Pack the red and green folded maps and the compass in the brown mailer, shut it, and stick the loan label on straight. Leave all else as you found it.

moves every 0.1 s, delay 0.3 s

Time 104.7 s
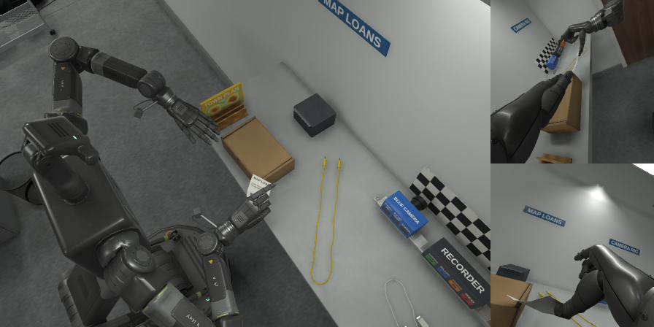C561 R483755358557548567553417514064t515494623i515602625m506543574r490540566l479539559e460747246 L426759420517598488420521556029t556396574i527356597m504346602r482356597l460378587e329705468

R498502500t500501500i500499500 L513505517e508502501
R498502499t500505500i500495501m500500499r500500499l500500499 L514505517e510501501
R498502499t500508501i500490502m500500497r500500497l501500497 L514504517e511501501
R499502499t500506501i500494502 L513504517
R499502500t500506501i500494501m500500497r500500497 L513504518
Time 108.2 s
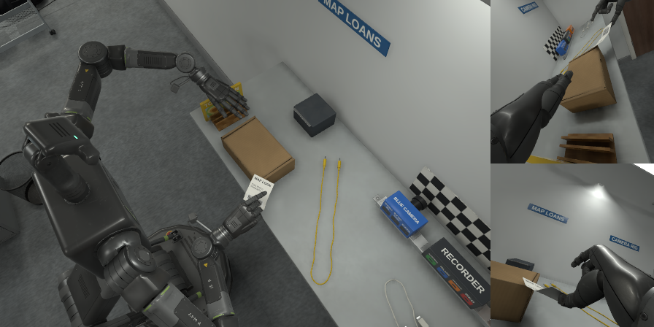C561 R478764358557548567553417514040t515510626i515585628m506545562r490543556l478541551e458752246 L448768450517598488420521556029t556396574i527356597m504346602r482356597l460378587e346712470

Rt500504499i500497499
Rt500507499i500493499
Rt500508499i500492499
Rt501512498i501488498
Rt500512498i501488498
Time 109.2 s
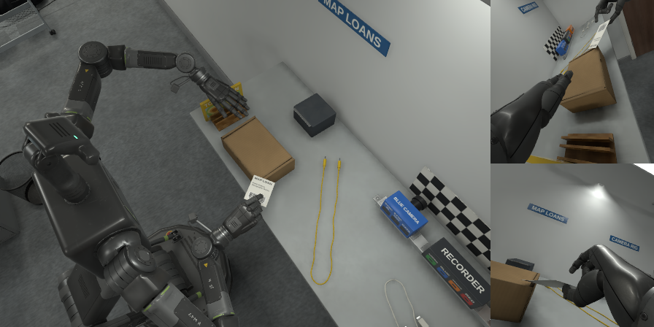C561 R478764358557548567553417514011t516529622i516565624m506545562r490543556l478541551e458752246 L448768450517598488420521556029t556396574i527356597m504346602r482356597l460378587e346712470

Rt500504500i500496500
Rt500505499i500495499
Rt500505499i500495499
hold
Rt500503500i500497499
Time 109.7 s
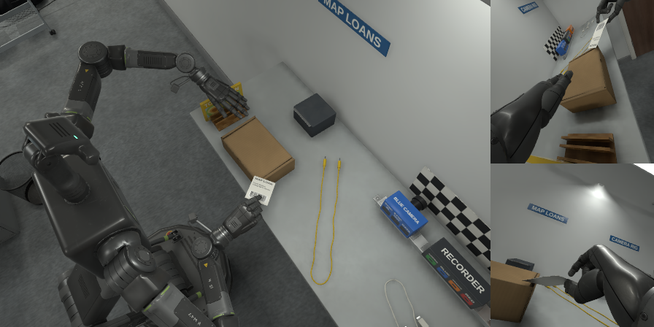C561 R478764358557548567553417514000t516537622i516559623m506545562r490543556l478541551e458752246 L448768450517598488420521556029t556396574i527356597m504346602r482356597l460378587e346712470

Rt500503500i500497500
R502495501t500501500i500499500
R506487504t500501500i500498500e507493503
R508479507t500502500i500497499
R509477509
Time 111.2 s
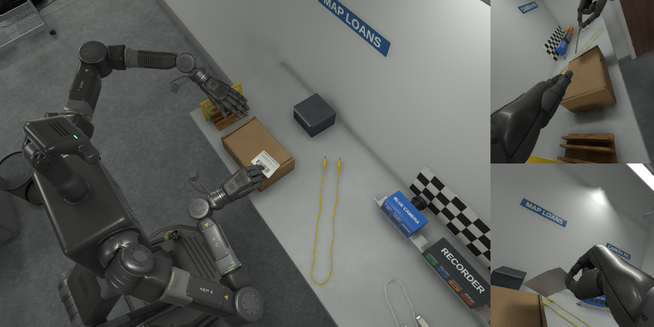C561 R481751383572548550553415506000t516542622i517554624m506545562r490543556l478541551e465770291 L448768450517598488420521556029t556396574i527356597m504346602r482356597l460378587e346712470

R488503542497514497500e470510564
R488504542497514498500e470502561
R490502534498512498500e473499549
R495501518
hold
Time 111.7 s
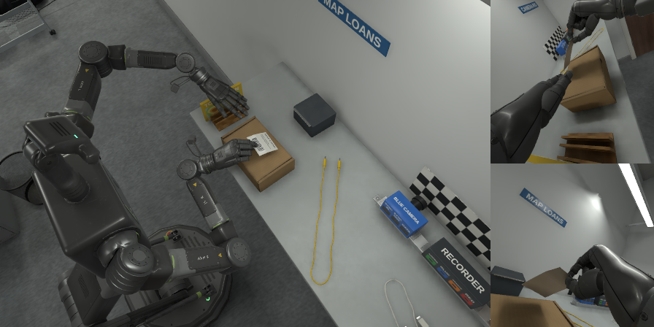C561 R475753405585546526548412497000t516542622i517554624m506545562r490543556l478541551e451776326 L448768450517598488420521556029t556396574i527356597m504346602r482356597l460378587e346712470

hold
hold
hold
hold
R498502498495496497500 L503502498501503501500
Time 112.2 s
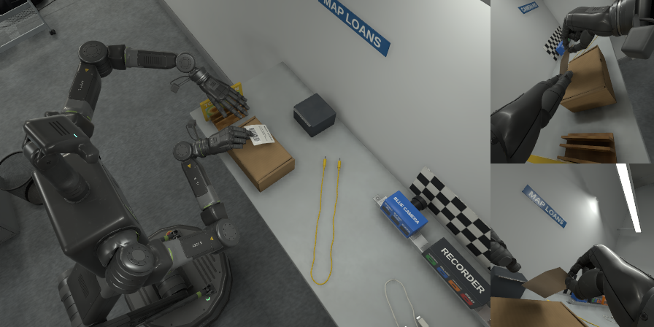C561 R473754411587545518547412494000t516542622i517554624m506545562r490543556l478541551e447776332 L448768450517598488420521556029t556396574i527356597m504346602r482356597l460378587e346712470

R497505497489492494500 L508505495503506502500
R498507496487491492500 L511507493503508503500
R498507496488491493500 L511506493503509503500
R498509497491493495500 L510506495503508503500
R497511497494496498500 L508506495503507503500
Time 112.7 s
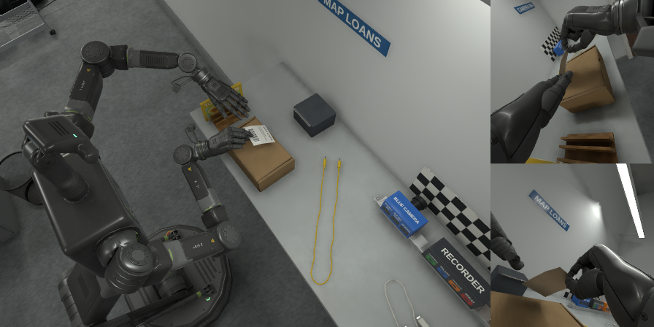C561 R472755411588542520542409506000t516542622i517554624m506545562r490543556l478541551e451777327 L450770449514598489423518561029t556396574i527356597m504346602r482356597l460378587e352712469

R495512496497499501500 L505503496502505502500
R493513495497500504500
R493513495497500505500e497504498
R494512495497500505500e498503498
R496512496497500505500 L500499499
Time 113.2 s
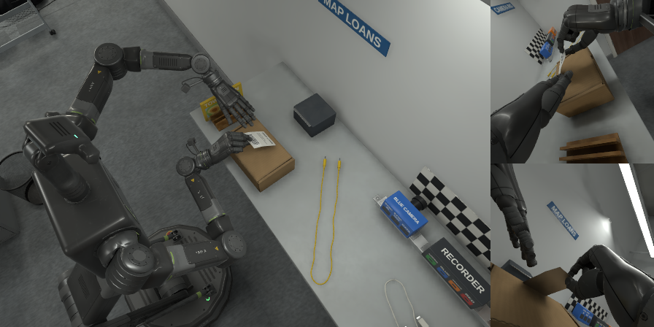C561 R471761410589540522536409521000t516542622i517554624m506545562r490543556l478541551e451778322 L454773448508599491430512570029t556396574i527356597m504346602r482356597l460378587e360714467

R497513497496500506500
R498513497496500506500
R498512497497500506500
R499507498
R499503498
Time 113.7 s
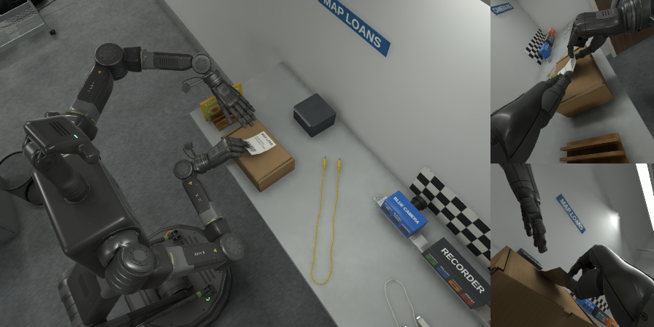C561 R469769408584550519545415527000t516542622i517554624m506545562r490543556l478541551e450780321 L454773448508599491430512570029t556396574i527356597m504346602r482356597l460378587e360714467

hold
hold
hold
hold
hold
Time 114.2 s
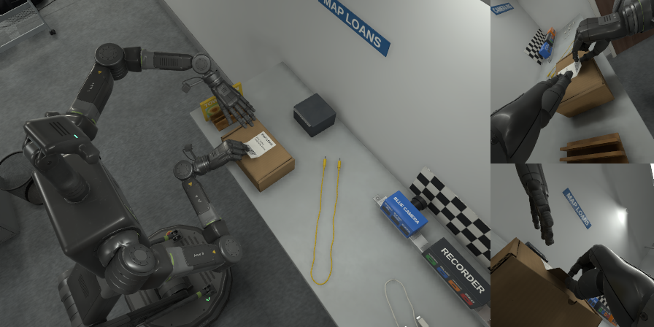C561 R468772408582554518548417529000t516542622i517554624m506545562r490543556l478541551e449781320 L454773448508599491430512570029t556396574i527356597m504346602r482356597l460378587e360714467

R500498498 L499498497
R500498497
hold
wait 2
L508504489
L515509479
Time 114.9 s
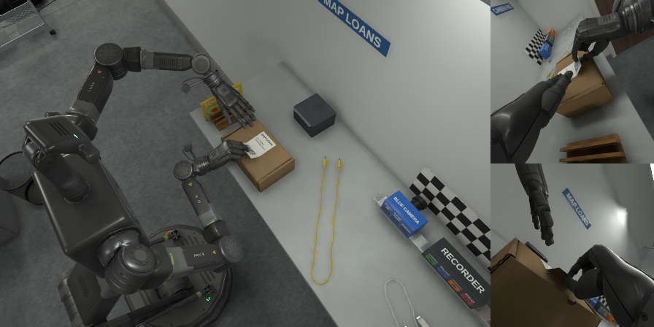C561 R468771407582554519548417529000t516542622i517554624m506545562r490543556l478541551e449781320 L454773447508599491430512570029t556396574i527356597m504346602r482356597l460378587e360714467

L518512473e521503493
L517512475e518503493
L512512482e514504494
L506513490e507508497
L501513496e503508499
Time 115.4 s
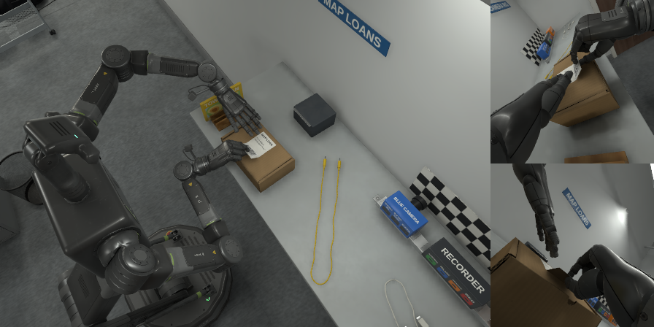C561 R468772407582554518548417529000t516542622i517554624m506545562r490543556l478541551e449781320 L461778439508599491430512570029t556396574i527356597m504346602r482356597l460378587e367715465

L500514499e502508499
R500498499500500500500 L500512500e502507499
Rt501506498 L499514499e502507499
L499512499i500503503r499500501
Li500503503m498505505
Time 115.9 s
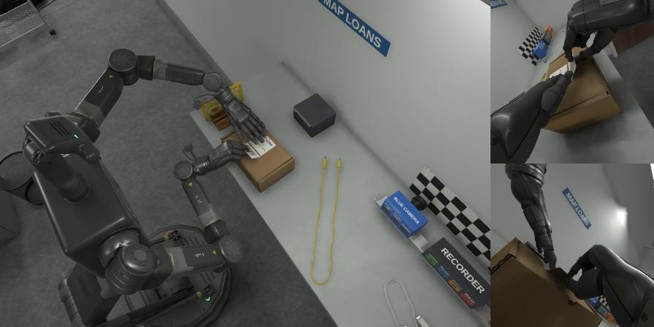C561 R468771407582554518548417529000t516542622i517553624m506545562r490543556l478541551e449781320 L463784437510599491430513570031t556396574i527356597m506344599r483355596l460378587e370718464

Li500503502m498506507
Lm497507507
L498507499m497505506r500504505
Li500503503
Li500503504m497506507r500505506
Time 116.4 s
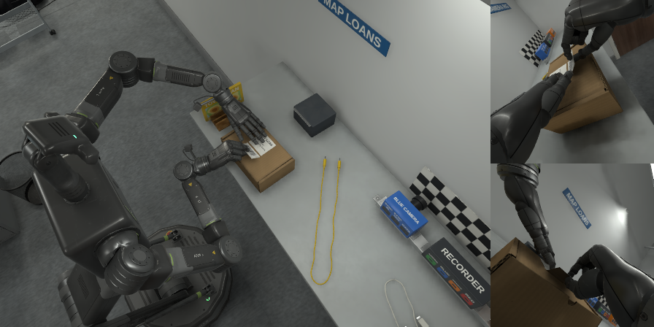C561 R468772407582554518548417529000t516542623i517553624m506545562r490543556l478541551e449781320 L463785437512599489430516570032t556396574i527355594m506343597r482352594l460378587e369720465

hold
Li500503505m497507508r500506506
Rt500503499i500497499 Li500502503m497507509r500506506
Rt499500500i500499500 Li500504504m497508509
Rt500499500i500501500 Lm497508510
Rt500498500i500502500 Li500504504m496509510r500505506
Rt500498500i500503500 Li500504505m496509510
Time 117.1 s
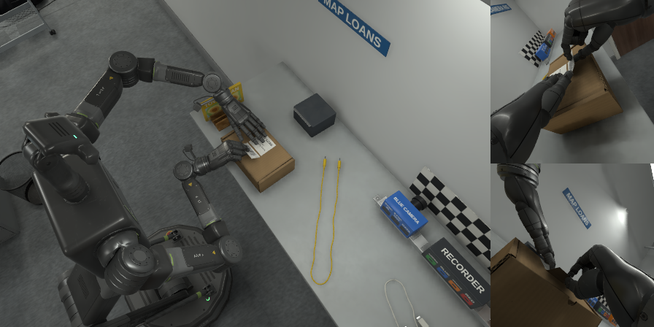C561 R468771407582554518548417529000t516541623i517554624m506545562r490543556l478541551e449781320 L463785436513599489431517570031t556396574i527356595m505343598r482354595l460378587e369720465

Rt500497500 Li500503504m496511512r501505506l500499498
Li500504505r501506507
Li501503504m497511512l500498497
Lm497512513l500498497
L498509500m497512513
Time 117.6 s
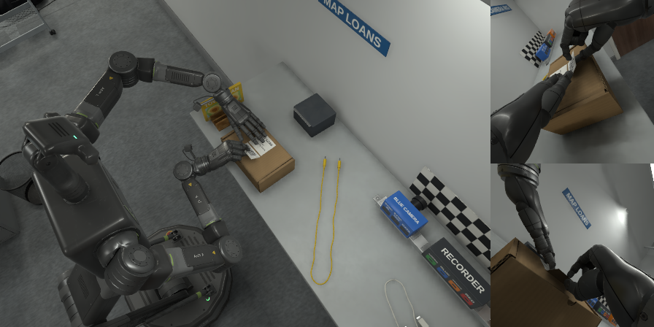C561 R468771407582554518548417529000t516537623i517557624m506545562r490543556l478541551e449781320 L463785436513599489431517570030t556396574i526357597m504344599r482355597l460379587e369720465

Rt499495500i499504500m500500502r500499502l500499501 Li501502502m497513513
R501499500t499492501i499506501m500497504r500500504l500499504 Li501503503m497512512
Rt498490501i498506501m500500505r500499503l500499503
Rt498492501i499505501m500498505r500498506l501499505 Li501502502m497513513r502505505
R501499499t498489501i499505501m500500507r500498505l501499504
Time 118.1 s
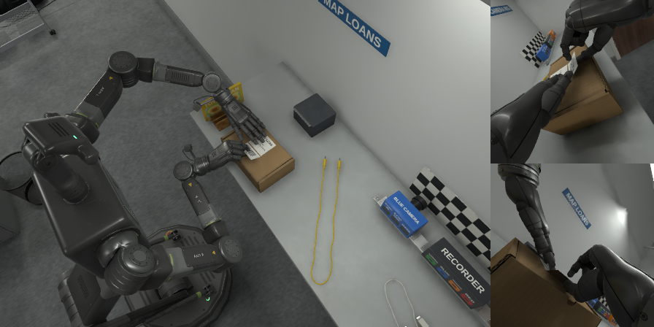C561 R468771407582554518548417529004t516533623i516560624m506544564r490542558l478541552e449781320 L463785436513598489431517570030t556396574i527357598m504345600r482355598l461379588e369721465

R501499499t498489501m500500505r500499505l501499504
R501498500t498486501i500505500m500501504r500500502 Lm496514513
R501498500t498486501m500500502r500500502l500500502 Lm496514514
R501498500t498485501i500504500m500500502 Li500501501
R501499499t498484500i499504500 Lm496514514
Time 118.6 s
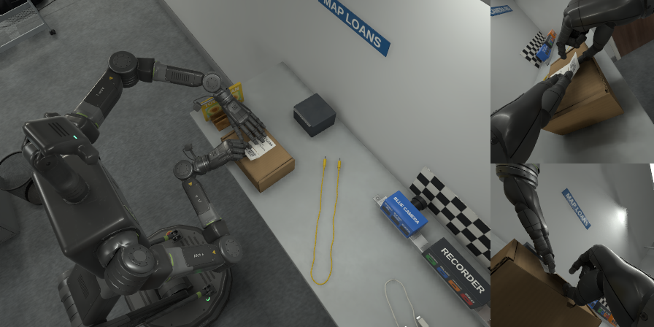C561 R469770408582554518548417529013t516528623i515568626m506543572r490540565l479539559e449781320 L463785436513598489431517570029t556396574i527357598m505345601r482356598l461379588e369721465

R502499499t498484500i499504500
R502499500t498484500i500503500 Lr501504504
R502499500t498485501
hold
Rt499488501 Li501501501
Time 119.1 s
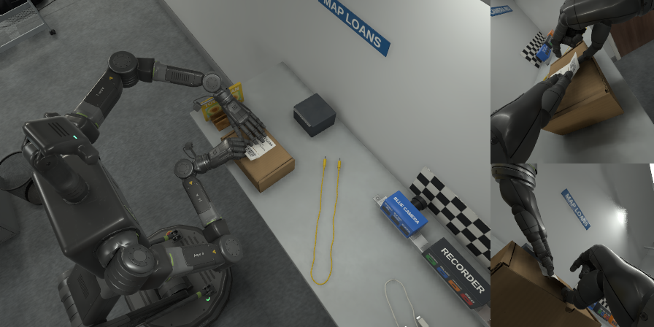C561 R469769408582554519548417529024t515520623i515574626m506543574r490540566l478539560e450780321 L463785436513598489431517570029t556396574i527357597m504345601r482356598l461379588e369721465

hold
Rt499490501
R500502498t500488501i500502500 Li501500501
R498500497 Lm496515514
R495498495t500487500i500503500
R493496494e501498500 Li500503503
R492495493t500488499i500502500 Li499504504m497516515
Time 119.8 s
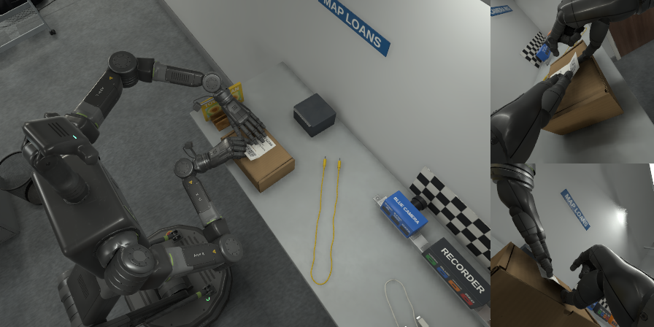C561 R469768408582554519548417529028t515517625i515576626m506543574r490540566l478539560e450780321 L463785436513598489431517570030t556396574i527356597m504345601r482356598l461379588e369721465

R491494493 Li499503502m497517515
R490493492i500502500 Li500500499
R489492493t500498500
R490492493t500507501e493505500 Li500500499l499498497
R494495496t500510501 Li500499499m497517515
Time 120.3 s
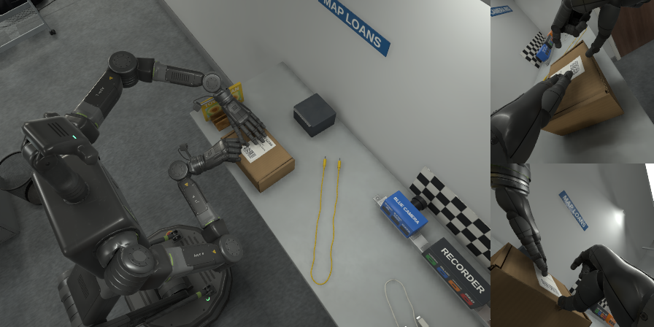C561 R464765404582554518548417529041t515504624i515578626m506543574r490540566l478539560e450780321 L463784436513598489431517570029t556396574i527358598m504346601r482356598l461379587e369721465

Rt500509500 Li500499500r502503504
Li500500501m497517516
R501500500 Li500500501m497518516r502502503
hold
Lm497518516
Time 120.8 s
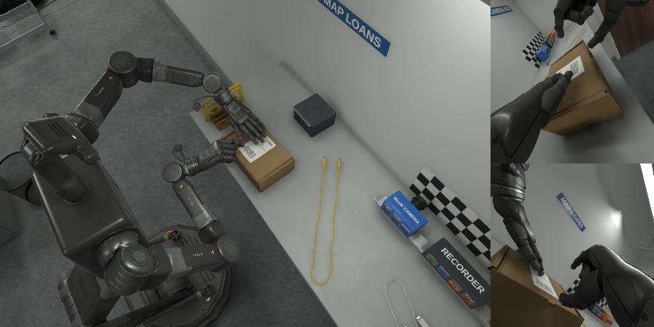C561 R462763402582554518548417529032t515514624i515579626m506543574r490540566l478539560e448782321 L463785436513598489431517570030t556396574i527356597m504346601r482356598l460379588e369720465

Li500499499
R501501500 Li500499498m497518517r501503504
hold
Lr501504504
Li500500499m497519517r502506506
Lr502505505
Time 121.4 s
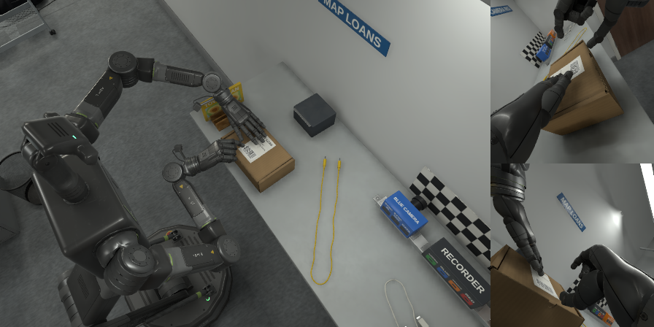C561 R462764403582554518548417529032t515514624i515579626m506543574r490540566l478539560e448782321 L463785436513598489431517570030t556396574i527357597m504346601r482355598l460379588e369720465

Lr501502502
R505497493500498500500t500497500i500503500 L497510500503499505500r501501501
R511493479500494500500 L498509498502499505500i500498497
R517490468500491500500t500495500i500505500 L500508495502499505500m498518516r501501500
R519489464500489500500 L502508492i500498496
